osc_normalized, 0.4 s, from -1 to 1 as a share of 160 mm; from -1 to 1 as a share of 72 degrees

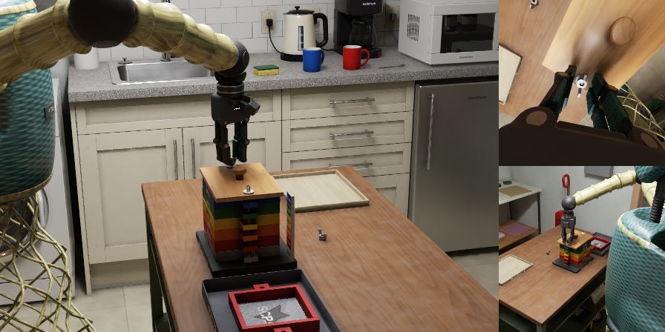R 655 -37 219, -1 0 -100, -80 -60 1, 30. Base. Camera 900 -1758 771, -11 94 -32, 99 11 -2

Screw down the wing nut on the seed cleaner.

[0.091, 0.070, 0.146, 0.000, 0.000, 0.000, 0.46, 0.000, 0.000, 0.000]
